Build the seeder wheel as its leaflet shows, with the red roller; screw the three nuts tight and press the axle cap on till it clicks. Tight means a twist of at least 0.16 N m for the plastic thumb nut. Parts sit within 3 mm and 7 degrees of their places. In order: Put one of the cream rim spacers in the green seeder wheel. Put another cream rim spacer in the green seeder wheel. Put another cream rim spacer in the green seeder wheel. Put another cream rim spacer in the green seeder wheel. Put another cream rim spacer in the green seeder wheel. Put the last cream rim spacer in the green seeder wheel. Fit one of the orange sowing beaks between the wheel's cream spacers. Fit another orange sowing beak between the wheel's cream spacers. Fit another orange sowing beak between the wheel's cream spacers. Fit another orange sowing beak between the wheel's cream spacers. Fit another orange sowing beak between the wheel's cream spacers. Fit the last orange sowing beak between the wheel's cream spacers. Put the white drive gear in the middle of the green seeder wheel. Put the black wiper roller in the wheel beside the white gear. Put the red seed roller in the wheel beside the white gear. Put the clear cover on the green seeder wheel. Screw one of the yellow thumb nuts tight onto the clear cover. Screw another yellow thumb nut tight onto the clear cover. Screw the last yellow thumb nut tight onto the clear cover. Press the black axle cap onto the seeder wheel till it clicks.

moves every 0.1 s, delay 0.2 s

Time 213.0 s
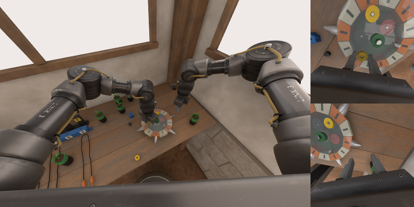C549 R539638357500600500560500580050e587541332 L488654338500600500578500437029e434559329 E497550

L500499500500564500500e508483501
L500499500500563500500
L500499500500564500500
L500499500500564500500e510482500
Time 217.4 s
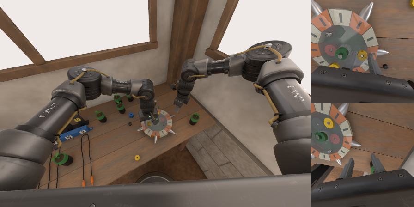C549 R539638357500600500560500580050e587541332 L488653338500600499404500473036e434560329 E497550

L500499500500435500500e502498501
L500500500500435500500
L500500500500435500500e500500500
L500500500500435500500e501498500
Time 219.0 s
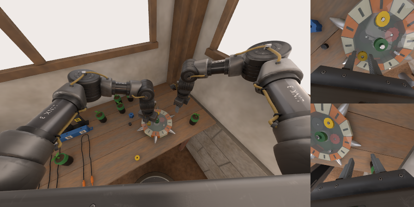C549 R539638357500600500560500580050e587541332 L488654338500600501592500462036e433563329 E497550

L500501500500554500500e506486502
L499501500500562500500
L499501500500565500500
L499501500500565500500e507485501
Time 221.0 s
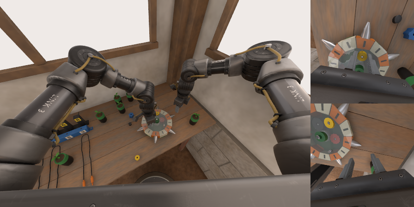C549 R539638357500600500560500580050e587541332 L488654338500600500461500592028e443544329 E497550

L501501501500565500500e497501501
L501501500500565500500
L501501500500561500500
L501500500500541500500
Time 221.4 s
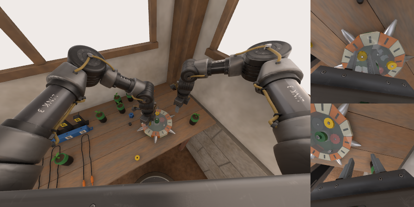C549 R539638357500600500560500580050e587541332 L488654338500600500556500583028e443544329 E497550

hold
hold
L500500500500500500500
hold
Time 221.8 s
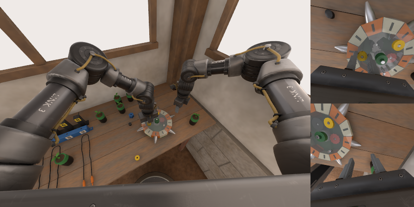C549 R539638357500600500560500580050e587541332 L488654338500600500592500539028e445541329 E497550

hold
L501501500499490500510
L501501500499478500508
L501501500500460500500
L501501500500446500500
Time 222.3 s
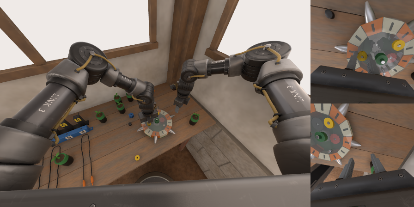C549 R539638357500600500560500580050e587541332 L488654338500600500591500542028e445542329 E497550

L500500500500437500500
L499500500500435500500
L499500499500435500500
L500500500500435500500
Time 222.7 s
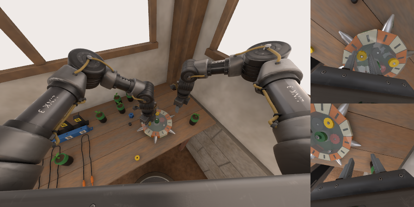C549 R539638357500600500560500580050e587541332 L489655338501600500555500583036e441547329 E497550

L500500500500435500500e493515500
L500500500500435501500
L500500500500436501500
L500500499500435500500
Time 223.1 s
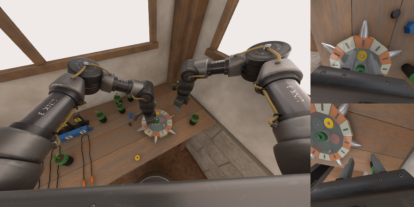C549 R539638357500600500560500580050e587541332 L489654338501600500460500592036e437554330 E497550

L500500500500436500500
L500500500500435500500e497507499
L500500500500435500500e501502500
L500500500500435500500e503498501
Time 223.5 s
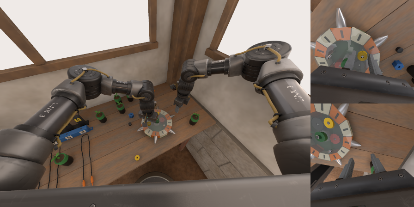C549 R539638357500600500560500580050e587541332 L489654338500600500404500527036e434560329 E497550

L500500499500436500500e500501500
L500500500500435500500e501498500
L500500500500435500500e502501500
L500500500500435501500e503498500
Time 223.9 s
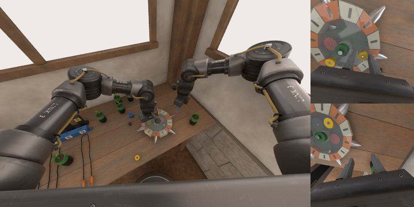C549 R539638357500600500560500580050e587541332 L489654338500600500418500443036e434560329 E497550

L500500499500436500500e500502500
L500499500500435500500e499498500
L499500499500435500500e499501500
L500500500500435500500e501498500
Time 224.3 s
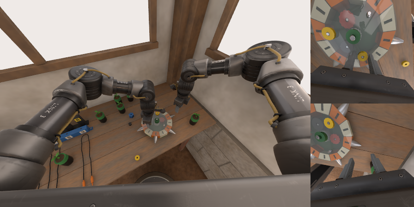C549 R539638357500600500560500580050e587541332 L489654338500600500492500400036e435560329 E497550

L500500499500435500500
L500500500500439500500e497508499
L500501500500460500500
L500500500500483500500
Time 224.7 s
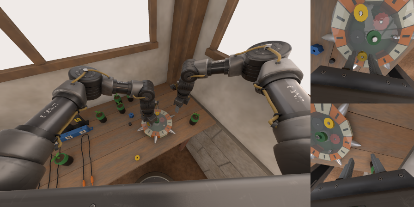C549 R539638357500600500560500580050e587541332 L489654338500600500573500431036e435561329 E497550

hold
hold
L500500500
L500500500500505500464
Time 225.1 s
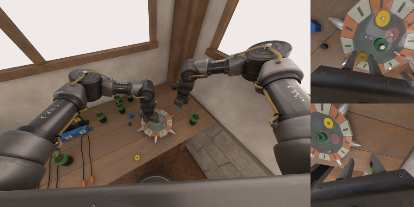C549 R539638357500600500560500580050e587541332 L489654338500600500592500461036e434562329 E497550

L499499500500514500500
L500499500500530499500
L500499500500548499500
L500499500500560500500e504483501
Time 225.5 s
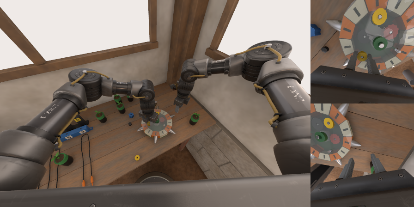C549 R539638357500600500560500580050e587541332 L489654338500600500587500450028e434562329 E497550

L499499500500565500500
L499499500500565500500
L499499500500565500500e507482501
L499499500500565500500
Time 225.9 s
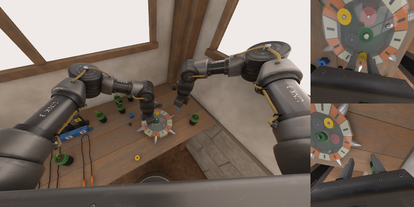C549 R539638357500600500560500580050e587541332 L489655338500600500525500403028e436558329 E497550

L499499501500565500500
L499499501500565500500e511482499
L499499501500565500500
L499499501501565500500
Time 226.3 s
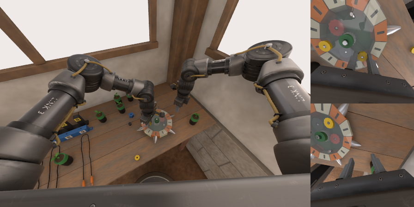C549 R539637357500600500560500580050e587541332 L489654338500600499440500420028e438550330 E497550

L499499501501564500500e507489499
L500499501501565500500e506493499
L500499501501565500500e500499500
L500499501501565500500e500499500
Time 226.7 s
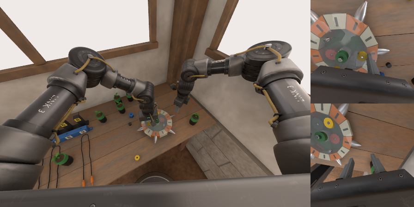C549 R539638357500600500560500580050e587541332 L488655338500600500400500495028e442545329 E497550

L500499501500565500500e500499500
L500499501500556500500e499502500
L500499501500540500500
L500499501500527499500
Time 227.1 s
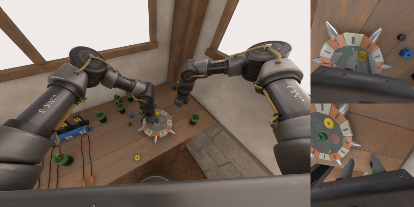C549 R539638357500600500560500580050e587541332 L489655338500600500433500574028e443544329 E497550

L500499501500522500500
L500499501500521500500
L500499501500522500500e499501500
L501499501500530500500e496503501
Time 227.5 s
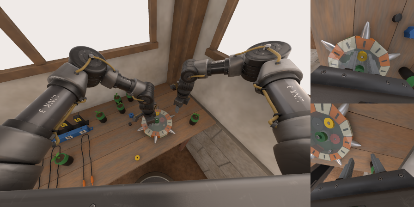C549 R539638357500600500560500580050e587541332 L488655338500600500466500594028e443544329 E497550

L501499501500546500500e496503501
L501499501500558499500e499500500
L501499501500564499500e499498500
L501499500500565500500e501494500
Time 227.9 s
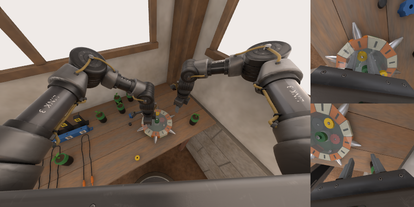C549 R539638357500600500560500580050e587541332 L489655338500600500505500600028e443545329 E497550

L500499500500565500500e501496500
L500499500500552500500
L500499500500528500500
hold
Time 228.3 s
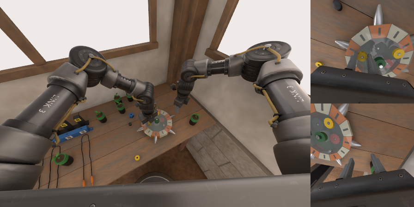C549 R539639357500600500560500580050e587542332 L488655338500600500586500551028e443544329 E497550

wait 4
L500498500
hold
hold
L500497500500490500510
L500497500500478500508
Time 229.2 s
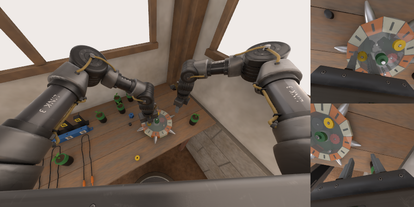C549 R539639357500600500560500580050e587542332 L488655338500600500592500538028e444544329 E497550

L500497500500461500500
L500498499500448500500
L500500499500440500500
L500501500500438500500
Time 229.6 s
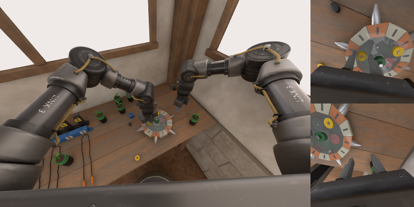C549 R539639357500600500560500580050e587542332 L489655338500600500578500562036e442545329 E497550

L500500500500437501500
L500501499500438501500
L500500499500438500500
L500500500500438500500
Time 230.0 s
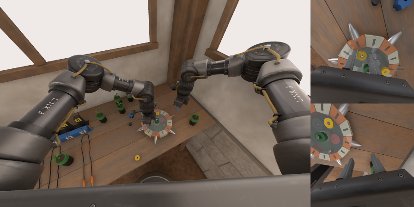C549 R539639357500600500560500580050e587542332 L489655338500600500507500600036e438552330 E497550

L499500500500437500500
L500500500500437500500
L500500500500438500500e498507500
L500500500500438500500e502501501
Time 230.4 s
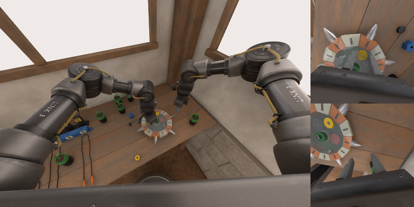C549 R539639357500600500560500580050e587542332 L489655338500600499430500571036e435558329 E497550

L500500500500438501500e500498500
L500499499500438500500e499500500
L500500499500437500500e500501500
L500500499500437500500e500501500
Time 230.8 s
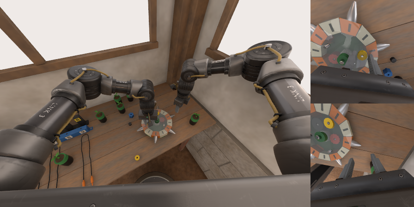C549 R539638357500600500560500580050e587541332 L488654338500600500400500495036e434559329 E497550

L500500500500438500500e500501500
L501500500500438500500e500498500
L500500500500438500500e500500500
L500500500500442500500e501500500
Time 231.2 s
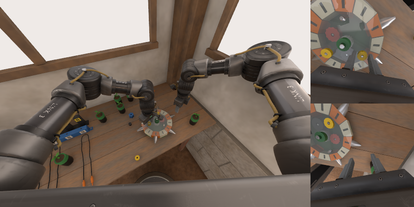C549 R539638357500600500560500580050e587541332 L489654338501600500438500421036e434560329 E497550

L500500500500461500500
hold
hold
L500499500500500500500
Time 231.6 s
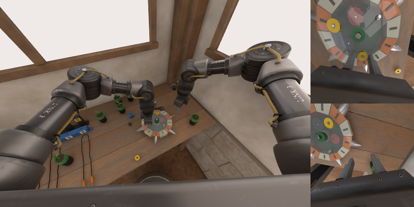C549 R539638357500600500560500580050e587541332 L489654338500600500508500400036e434560329 E497550

hold
hold
L499501500499510501464
L499502500499522501500
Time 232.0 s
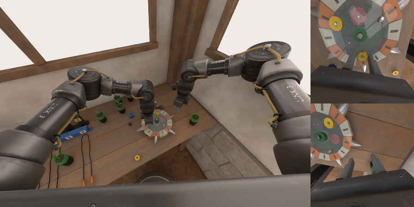C549 R539638357500600500560500580050e587541332 L489654338501600500511500401036e434560329 E497550

L499501500500539501500e506489501
L500501501501553500500
L500501501500562500500
L500501501500561500500e508485501
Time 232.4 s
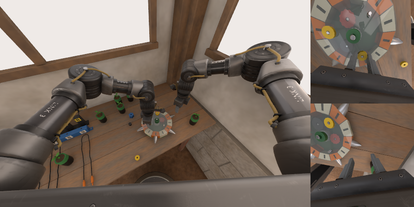C549 R539638357500600500560500580050e587541332 L489654338500600500474500403028e435558330 E497550

L499501501500547500500
L499501501500532500500
L499501501501523500500
L499501501501521500500
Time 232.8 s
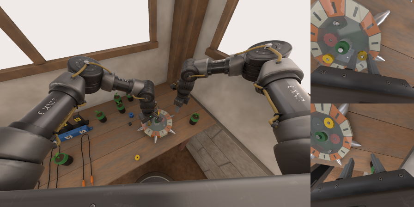C549 R539637357500600500560500580050e587541332 L489654338500600500417500445028e438552330 E497550

L500501501500521500500
L500501501500524500500
L500501501500537500500e506489501
L500501501500552500500
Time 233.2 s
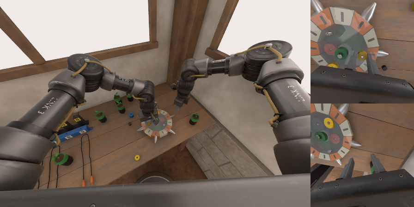C549 R539637357500600500560500580050e587541332 L489654338500600500404499472028e439550330 E497550

L500501501500561500500
L500501501500563500500e504491500
L500501501500564499500
L500501501500561499500e499499500
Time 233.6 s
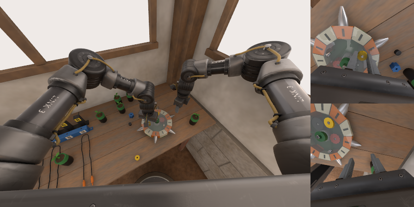C549 R539638357500600500560500580050e587541332 L489654338500600500405500530028e442546330 E497550

L500501501500550500500
L500501501500536500500
L500501501500529500500e499503500
L500501501500527500500
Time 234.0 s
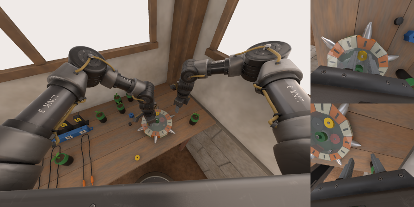C549 R539638357500600500560500580050e587541332 L489654338500600500461500592028e443544329 E497550

L500501501500527499500
L500501501500527499500e499502500
L500501501500527500500e496505501
L500501501500526500500
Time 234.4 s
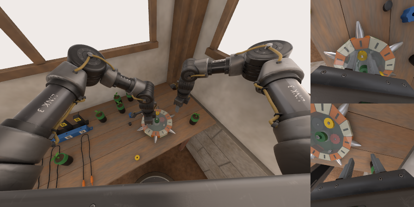C549 R539637357500600500560500580050e587541332 L489654338501600500497500600028e443543329 E497550

L500501501500520500500
L500501501500514500500
L500500500500499500500
hold
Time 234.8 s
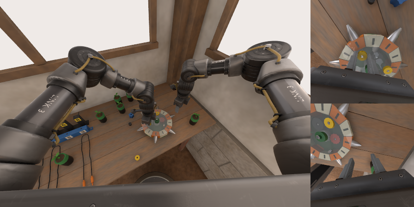C549 R539638357500600500560500580050e587541332 L489654338500600500528500596028e443544330 E497550

hold
hold
hold
L500500500500503500500
L500500500500507500500
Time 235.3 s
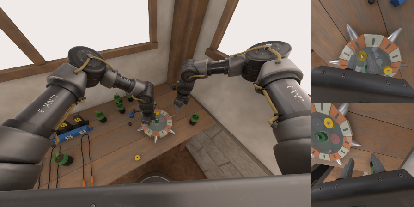C549 R539638357500600500560500580050e587541332 L489654338501600500526500597027e442544329 E497550

L500500500500509500500
L500500500500509500500
hold
hold
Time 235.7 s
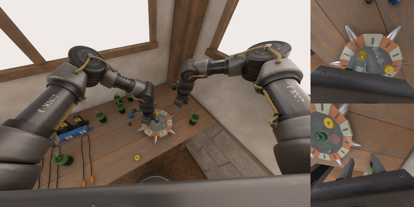C549 R539638357500600500560500580050e587541332 L489654338500600500532500595027e443544329 E497550

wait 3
L500501500
hold
hold
L500501500500503500500
L500501500500506500500e499505500
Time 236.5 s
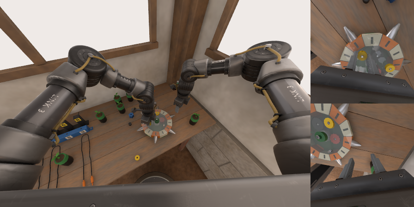C549 R539638357500600500560500580050e587541332 L489654338500600500536500593027e443544329 E497550

L500501500500507500500
L500501500500505500500e495507501
L500501500500503500500
hold
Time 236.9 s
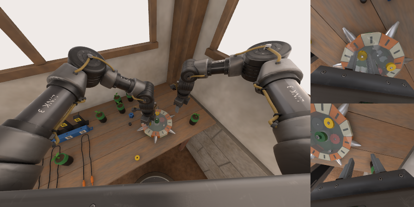C549 R539638357500600500560500580050e587541332 L489654338500600500541500591027e442545329 E497550

hold
L500501500500501500523
hold
hold
hold
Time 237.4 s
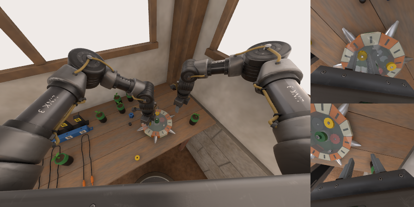C549 R539638357500600500560500580050e587541332 L489654338500600500542500591027e442546330 E497550

L500499500500500500500
L500493499500495500500
L499486496500487500500
L495480486500477500500
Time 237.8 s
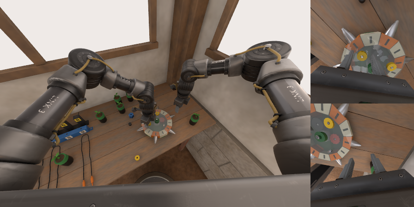C549 R539638357500600500560500580050e587541332 L489655338500600500543500590050e442546329 E497550

L491480474500468500500
L485486458500459500500
L480493444500453500500e481504500
L477498435500450500500e486508500
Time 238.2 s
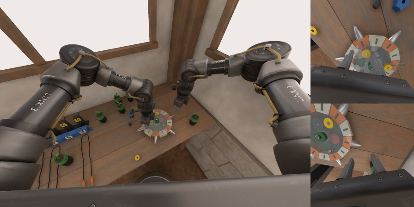C549 R539638357500600500560500580050e587541332 L487648333500600500516500599050e437543329 E497550

L477500432499449500500e494511500
L478504434499448500500e503516501
L480508439499449501500e513519501
L484518454499453501500e515526500
